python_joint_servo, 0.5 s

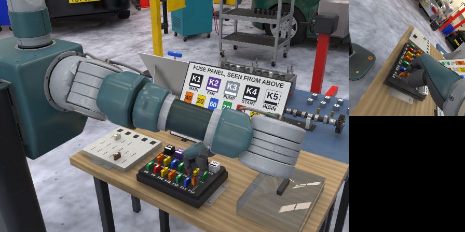R joints 53 73 -85 113 104 -44 -66, 365 -190 936, 0 1 -100, 3 100 1, 0, tips 15 38 125, 16 57 126, 6 45 63, -10 43 56, -22 42 50. Torso joints 834. Base. Camera -364 -674 1610, 70 53 -47, 59 -81 -4
arm.servo_j([0.925, 1.277, -1.485, 1.979, 1.818, -0.768, -1.153])
arm.gripper.move(0.000)
arm.move_thumb(0.015, 0.038, 0.125)
arm.move_index(0.016, 0.057, 0.126)
arm.move_middle(0.006, 0.045, 0.063)
arm.move_ring(-0.010, 0.043, 0.056)
arm.move_little(-0.022, 0.042, 0.050)
torso.move(0.834)
base.move(0.000, 0.000, 0.000)

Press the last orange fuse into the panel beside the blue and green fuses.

arm.servo_j([0.945, 1.266, -1.539, 1.959, 1.827, -0.735, -1.175])
arm.move_thumb(0.016, 0.048, 0.120)
arm.move_index(0.017, 0.046, 0.122)
arm.move_ring(-0.010, 0.043, 0.055)
